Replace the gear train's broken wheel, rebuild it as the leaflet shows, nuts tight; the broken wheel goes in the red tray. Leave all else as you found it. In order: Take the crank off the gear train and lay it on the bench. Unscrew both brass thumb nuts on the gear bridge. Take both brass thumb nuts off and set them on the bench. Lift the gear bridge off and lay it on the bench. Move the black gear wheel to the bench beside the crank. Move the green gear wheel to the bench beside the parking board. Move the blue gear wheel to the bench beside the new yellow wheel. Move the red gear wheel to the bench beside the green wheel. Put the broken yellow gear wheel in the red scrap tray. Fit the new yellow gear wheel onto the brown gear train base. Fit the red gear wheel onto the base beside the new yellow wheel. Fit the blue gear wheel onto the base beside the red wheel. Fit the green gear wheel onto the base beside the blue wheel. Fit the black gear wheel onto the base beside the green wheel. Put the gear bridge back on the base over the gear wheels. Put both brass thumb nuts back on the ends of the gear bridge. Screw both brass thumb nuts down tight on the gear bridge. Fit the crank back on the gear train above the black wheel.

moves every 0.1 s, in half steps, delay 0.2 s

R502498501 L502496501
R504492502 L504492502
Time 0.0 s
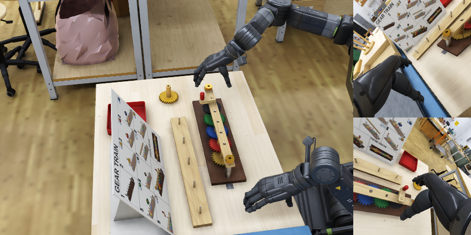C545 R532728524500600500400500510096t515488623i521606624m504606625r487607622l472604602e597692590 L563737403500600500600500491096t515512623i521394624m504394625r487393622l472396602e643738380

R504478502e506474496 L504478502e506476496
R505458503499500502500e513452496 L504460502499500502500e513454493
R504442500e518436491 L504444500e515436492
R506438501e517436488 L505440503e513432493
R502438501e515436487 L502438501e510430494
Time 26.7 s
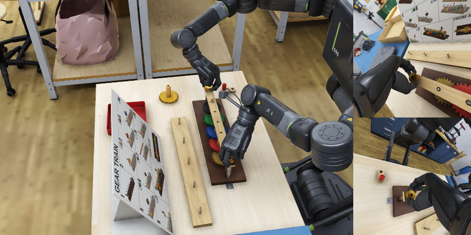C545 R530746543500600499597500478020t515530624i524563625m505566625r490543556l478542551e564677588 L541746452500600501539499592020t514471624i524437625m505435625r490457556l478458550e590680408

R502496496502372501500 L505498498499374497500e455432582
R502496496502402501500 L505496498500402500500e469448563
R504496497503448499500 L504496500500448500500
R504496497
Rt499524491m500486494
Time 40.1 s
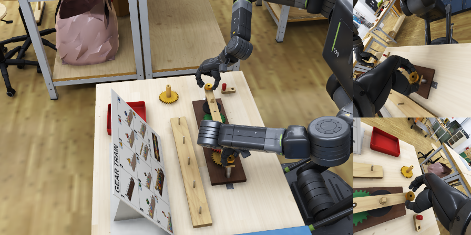C545 R529746543499600499423500564035t515522624i523572625m506572626r490540566l479539560e567676599 L541746451499600501424500435036t514479624i524428625m507428625r490460566l478461560e587677413

R504496500503628499500e471450401 L503496499497630501500
R503494499503620499500e481448412 L501496498497620501500
R503494499501582498500 L501498498496582500500
Re495486473
L501498498497508501500
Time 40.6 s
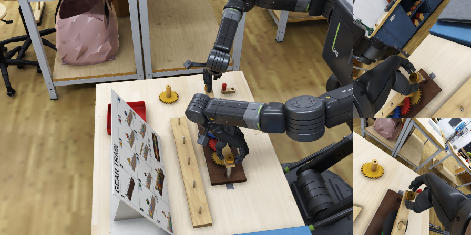C545 R530745543499600501519499598035t515522624i523572625m506572626r490540566l479539560e562669579 L541745451500600501407500536036t514479624i524428625m507428625r490460566l478461560e580673426

R503498499500500500500
hold
hold
Rt500505501i500494500m500493500 L502498501t501494500i500506500m500506500
Rt500510501i500489500m500489500 L502498501499498502500t501489500i500511500m500511500
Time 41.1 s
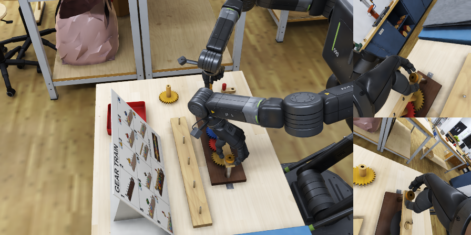C545 R530745543500600501522499597035t515522624i523572625m506572626r490540566l479539560e562668578 L541745451500600500408500539036t514479624i524428625m507428625r490460566l478461560e580673426

Rt501503500i500498500m500497499 Lt501496500i500502500m500502500r500500499
Rt501510497i500496498m500495497r500500498l500501498 L502498501500500500500t501491498i499504499m499504498r500500498l501499498
R501498498t502518494i499493497m499492496r500500497l501500497 L502498501t501484495i499506498m499507496r500500497
R500498500500492500500t502521493i499490497m499490496l501500497 L502498501500494500500t501484495i499507498r500500497l501499497
R502498501500454500500t502519494r500500497l501501497 L504496500500452500500t500489497i499505499m500506498r500500497
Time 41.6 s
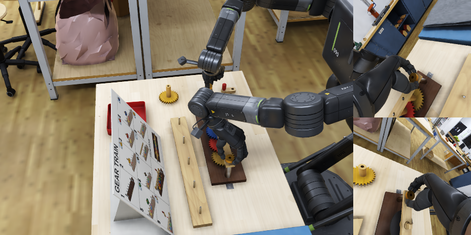C545 R530746543500600501522499597022t515528624i524565625m506566625r490540564l479539558e562668578 L541746451500600500408500539022t516471624i523435625m506433625r490460565l479461558e580673426

R501496503499408502500m500489496r500500497l501500497 L504496500500408500500t500488497i499506498m500508498r500500497l501500498e508516479
R501496503499380502500t501515495i499494498m500491497l500500498e513458549 L504496500500380500500r500500497l500500498
R501496503500372500500t500518495i499493499m500490497r500500497l500500498 L502496501499372502500t501485496i499507498m500508497r500500497l500500498
R501498503500374500500t500519494i499493498l500500498e524462568 L501498503501372503500t501487497i499505499m500507498r500500497l500500498e541510422
R501498503500372500500r500501497l500501498 L501498503502372501500r500499497l500499498
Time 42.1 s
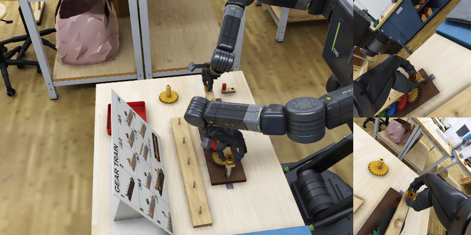C545 R530746542499600500462500593021t516528624i524563624m506565625r490540561l479539554e564661586 L541746451500600499402500480021t515471624i523436625m506434625r490460561l479460555e584676419

R501498503498374499500l500501498e542496604 L501496503502372501500t501485496i499506498m500509497l500499498e565496405
R502500501498372499500e554524621 L499498502500372500500t501483495i499508498l500499498
R501498503498372499500r499501499l500501499 L499498502500372500500t501486496i499507498m499509497r499499499
R501498503498376499500 L499498502502376501500t501484495i499508498l500499499e578474425
R499498502497390501500t498519494r499501499l500501499 L500496500501390503500t500481494i499509497m499510496l500499499
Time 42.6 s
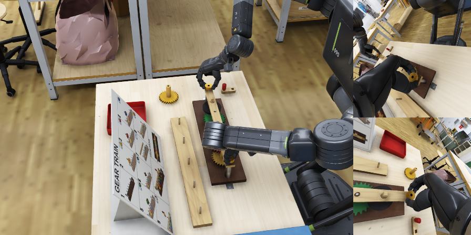C545 R530745542500600500401500511020t516528624i524563624m505565625r491541557l479541552e574660610 L542746451500600499472499404021t516470624i524435625m507434625r490459557l479459552e600675397

R499500502497406501500 L498496499501406503500t500484495i499507498m500508497r500499499
R501500503498418499500e508448493 L498498499499418502500t500486495
R499500502498436499500r500502499 L497498501502434501500t500483495m500509497r500499499
R499498502498456499500e492446467 L496498498502452501500t500481493i498508497m499510496r500499499
R496498503500468500500e494478481 L496498498500464500500e496460507
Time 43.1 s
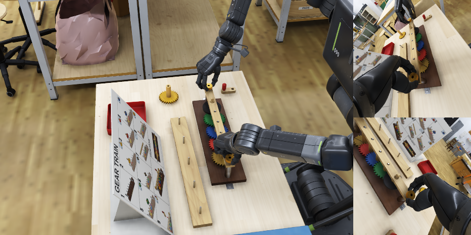C545 R530745542500600500426500433020t515529624i524564624m505565625r490542556l478542551e579651615 L542745451501600499552499415021t516471624i524436625m507434625r490458556l478458551e610666389

R497500501500470500500t498517495i499494499m501491497 L496498498497470501500t500481494
R497498501500468500500t498513496i499496499m501493497 L496496498497470501500i499508498e496472507
R497498501498468499500t498516495i499495499m500492497 L498496499499468502500
R498498499498468499500t498518494i499494498m500491497e513574538 L496498498500468500500e505506494
R500498500500468500500t498520494i499493498 L496498498498468499500
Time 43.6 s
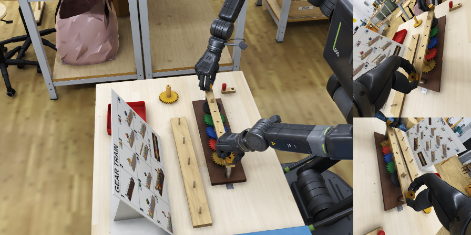C545 R530745543500600500451500413021t515528624i524563625m506565625r490543556l478542551e580655617 L542745451501600500577500436020t516471624i524436625m506435625r490457556l478458551e610659390

R498498499500456500500e506578519 L499498497498456499500e511544483
R498498499500438500500 L499498497497438501500e512566484
R497498501498426499500e486572488 L497498496499424502500t501484495i499505498m500507497e507572490
R497498501500410500500 L497498496499410502500t500487497i499504499m500506498
R497498501500392500500 L497498496500392500500t501485495i499506498m500507497
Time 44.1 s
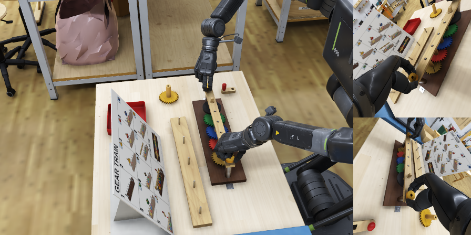C545 R530745543500600500485500401021t515528624i524563625m507565625r490543556l478542551e580672619 L542745452501600500594499467020t515471624i524436625m506434625r490457556l478458551e612669388

R498498499500378500500e440524410 L497498496500378500500t500483495i499507498m500509497e430522555
R498498499498374499500 L497498496498374499500t500481494i499508498m500510497
R499496497500372500500e443506385 L500498496497370501500t501480494e417522582
R499498497501372498500e451498379 L500498496498370499500m499509497
R499496497503372499500 L502498496498372499500t501479493e435514586
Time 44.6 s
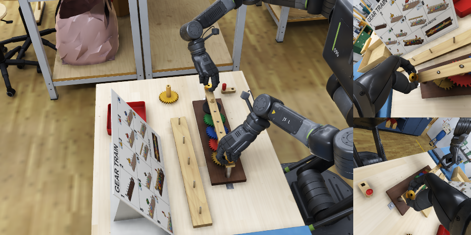C545 R530745543500600499571500429021t515529624i524564625m507566625r490543556l478542551e568678600 L541745452501600501582499557021t515472624i524437625m507435625r490457556l478458551e597677400

R500496496503372499500 L504498497499372497500e438480588
R500496496502370501500e481484417 L504498497499372497500e444446590
R502496496502372501500 L504498497499374497500e453438586
R504496497502396501500t499518494m499489496 L504496497498398499500e471454562
R504496497504444500500 L503496499500444500500
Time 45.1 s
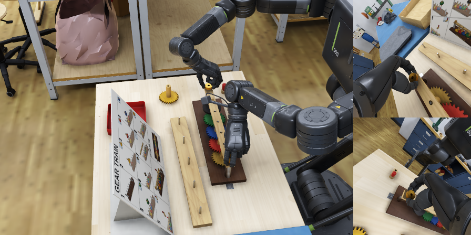C545 R530745543500600499596500529021t515530624i524564625m507566626r490543556l478542551e562675578 L541745451500600501489499599020t514471624i524437625m506435625r490457556l478458551e583671420

L504496500500482500500
R504496497502498501500 Lt503480493
hold
Rt499513496i499494498m500492497 Lt502485495i499505498m500507497
Rt500505499i500498499m500497499 L503498499500500500500t500495499i499502499m500502499
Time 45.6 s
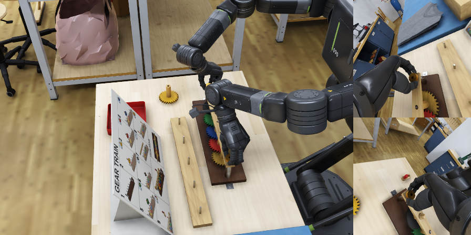C545 R530745543501600500580499560021t515529624i524564625m506566626r490543556l478542551e561673576 L541745451500600500454500589020t515471624i524437625m506435625r490457556l478458551e581668424

Rt500499500i500501500m500501500 Lt499501500i499500500m500499500
Rt500499500i500501500 Lt499501500i500499500m500499500
R503498499502508501500t499499500i500502500m500502500 L503498499502508501500t499501500i500498500m500498500
R503498499502548501500t499498500i500502500m500502500 L503498499502548501500t499502500i500498500m500497500
R502498501499592502500t499494500i500506500m500506500r500499501l500499501e504520524 L503498499500594500500t500505500i500494500m500494500r500501501l500501501e512470470
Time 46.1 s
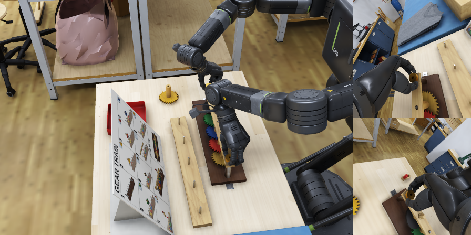C545 R530745543501600501582499557025t515527624i525566625m506568626r490543556l478542551e561673576 L541745451500600501458499591025t514474624i524435625m506433625r490457556l478458551e581669424

R501498503499620502500i499506500m500504500r500499502 L503496499500622500500t500505500i500494500m500496500r500501502
R501498503500626500500t500496500r500498506l500499504e514514565 L502496501500628500500t501505500r500500505l501502505e533458447
R504498502500628500500i499501500r500499504l501499504 L502496501500626500500t501501500r500501504l501501504
R502498501500628500500r500499507l501499506e534500602 L502498501500626500500r500501507l501501506e550470431
R502496501500630500500r500499505 L502498501502628501500t500499500l500501504e565496410
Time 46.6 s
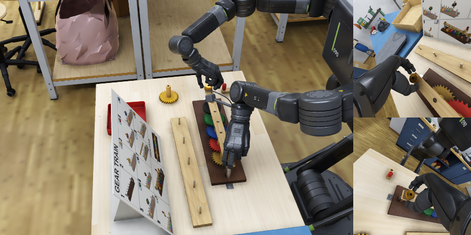C545 R530745542500600500596500473036t515522624i524573625m506573626r490541560l478540554e564677588 L541745451501600500545499590037t515480624i524429625m506428625r490458560l479460555e588660413

R502496501500628500500r500499504l500499504 L502498501502626501500r500501504l500501504
R502498501499628502500l500500502e558486607 L504498497502626501500r500500502
R503498499499626502500r500500501 L504498497502624501500
R503496499499610502500 L501496498502610501500r500500501e550476462
R504496500497592501500 L500498500502592501500
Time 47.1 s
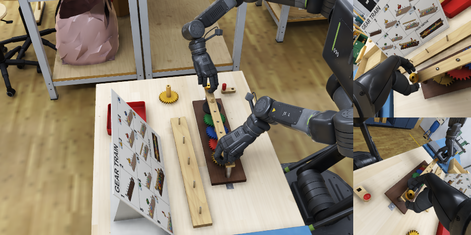C545 R530746543501600501521501402036t515521624i523572625m506573626r490540566l478539559e576674614 L542745451502600499600498503036t515479624i524428625m506428625r490460566l478461560e605659394

R502498501499582502500e524454528 L498498499502580501500
R502500501499568502500 L498498499502564501500e488442530
R503496499499548502500 L497494496501546503500e488460525
R503496499499538502500 L497494496501536503500e499498502
R503498499500536500500 L499498497502534501500
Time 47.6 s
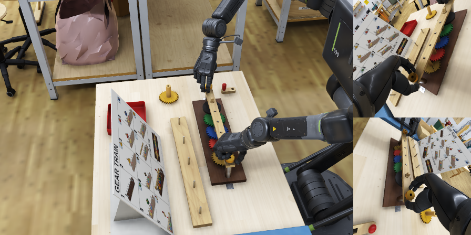C545 R530745543500600500459500409036t515521624i523572625m506573626r490540566l478539559e581664621 L542745451501600499583499444036t515479624i524428625m506428625r490460566l479461560e606648396

R503498499500534500500e501482498 L500498500500536500500
R503498499500534500500e504502504 L503498499500536500500e518576464
R504498502500534500500e505518512 L504498500500536500500
R502498501500544500500 L504498500500542500500e512578479
R502500501502560501500e502544510 L502498501500560500500e502582492
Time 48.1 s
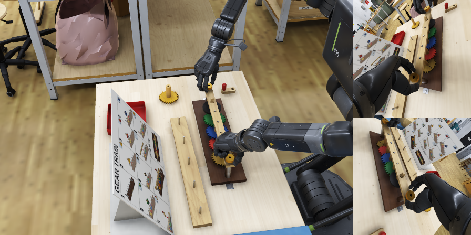C545 R530745543500600500435500424036t515521624i523572625m506573626r490540566l478539559e582661621 L541745451501600499563499422036t515479624i524428625m506428625r490460566l479461560e610661390

R500498500502574501500 L501498498500574500500
R499496502499590502500 L501498498502588501500
R500498500499606502500e461526454 L501500503502606501500
R500498500501620503500 L501498503500620500500e426526568
R501496498502626501500 L501496503500626500500
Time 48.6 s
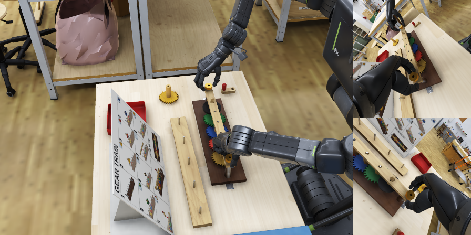C545 R530745543500600499402500480036t515521624i523572625m506573626r490540566l478539559e579670619 L541745451500600499503499400036t515479624i524428625m506428625r490460566l479461560e604676393

R503498499502628501500e440522401 L502496501500628500500e417506595
R503498499503628499500 L502498501500630500500e425496601
R503498499503626499500 L502496501497628501500
R505498498501626498500e463504403 L502496501497628501500e448486590
R507500499501628498500e468464399 L503496499497628501500
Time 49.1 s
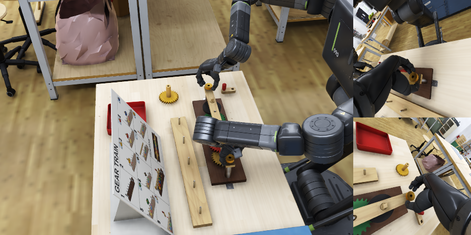C545 R529745543499600500443500582036t515521624i523572625m506573626r490540566l478539559e567676597 L541745451500600501409500458036t515479624i524428625m506428625r490460566l479461560e586678414

R503496499503630499500e474440400 L501496498496630503500
R503494499503612499500e484454420 L501496498496610503500
R501494498500568500500 L501498498495568502500
hold
R502498501
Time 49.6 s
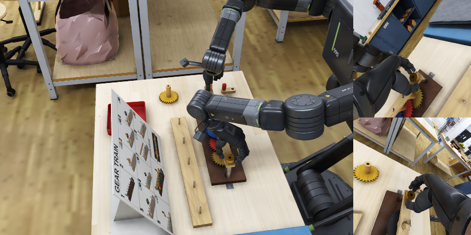C545 R530745543500600501521499598036t515521624i523572625m506573626r490540566l478539559e562668578 L541745451500600501407499537036t515479624i524428625m506428625r490460566l479461560e580673425

L500498500500500500500
hold
hold
Rt500502500m500497499 Lt500498500m500502500
Rt500507500i500494500m500492499 Lt500493500i500506501m500507500
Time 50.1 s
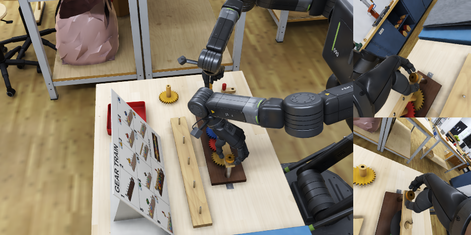C545 R530745543500600500523500597036t515521624i523572625m506573626r490540566l478539559e562668578 L541745451500600501408500539036t515479624i524428625m506428625r490460566l479461560e580673426

Rt500511500i500489500m500489500 Lt500489500i500510500m500511500
Rt500507500m500495500 Li500510500m500505500
Rt500499500i500496500m500501500 Lt500501500m500500499
R503500499500492500500t501508498i500499499m500496498r500500499 L502498501500492500500t500493498i499502499m500505498r500500499l500500499
R502500501500452500500t502516495i499496498m499492497r500500497l501500497e503478508 L502498501500452500500t501486496i499505498m499508497r500500497l501500497
R502498501500408500500i499495498m499491497 L502498501499408502500t501484496i499506498m499509497
